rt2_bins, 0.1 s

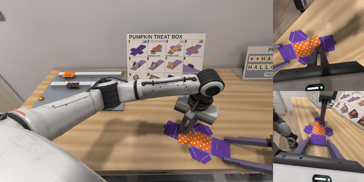R 486 -149 17, -5 85 -53, 100 5 -1, 75. L 487 15 16, 3 1 -100, -1 100 1, 12. Base. Head 31 43. Camera 140 43 499, 63 38 -68, 52 -86 0

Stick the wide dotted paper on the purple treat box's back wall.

0 128 128 128 128 128 128 115 128 128 128 128 128 128 233 128 128 128 128 128
